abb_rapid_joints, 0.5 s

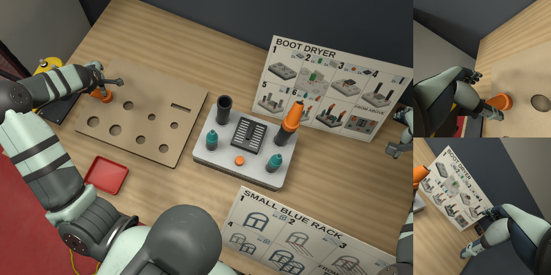R joints 162 17 -10 89 -7 -36 -25, 563 -317 375, 0 0 -100, 98 22 0, 81, tips 13 -10 103, 18 89 104, 3 90 105, -11 90 102. L joints 150 46 -12 105 25 12 -11, 470 509 128, 1 -1 -100, -75 -66 0, 81, tips 13 10 103, 18 -89 104, 3 -89 105, -11 -90 102. Torso joints 714. Base. Camera 106 -39 1124, 32 15 -94, 44 -90 1
T_ROB_R: MoveAbsJ [161.7,16.8,-9.6,89.2,-6.9,-36.5,-25.3], vmax, fine, tool0;
T_ROB_R: g_MoveTo 80.6;
T_ROB_R: Set_thumb [12.5,-10.3,103.3];
T_ROB_R: Set_index [17.8,89.0,104.3];
T_ROB_R: Set_middle [3.3,89.6,105.3];
T_ROB_R: Set_ring [-10.6,89.9,102.2];
T_ROB_L: MoveAbsJ [149.6,45.6,-11.7,105.2,25.3,11.7,-10.6], vmax, fine, tool0;
T_ROB_L: g_MoveTo 80.6;
T_ROB_L: Set_thumb [12.5,9.7,103.2];
T_ROB_L: Set_index [17.9,-88.9,104.3];
T_ROB_L: Set_middle [2.9,-89.2,105.2];
T_ROB_L: Set_ring [-10.6,-89.6,102.3];
Set_torso [713.5];
Set_base [0.0,0.0,0.0];

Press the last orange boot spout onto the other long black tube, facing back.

T_ROB_R: MoveAbsJ [161.7,16.8,-9.6,89.2,-6.9,-36.4,-25.3], vmax, fine, tool0;
T_ROB_L: MoveAbsJ [150.3,46.4,-13.4,105.0,26.0,12.1,-9.5], vmax, fine, tool0;
T_ROB_L: Set_thumb [12.6,10.1,103.3];
T_ROB_L: Set_index [17.9,-88.8,104.4];
T_ROB_L: Set_middle [2.9,-88.7,105.3];
T_ROB_L: Set_ring [-10.6,-90.0,102.4];
Set_base [-0.1,0.1,0.0];
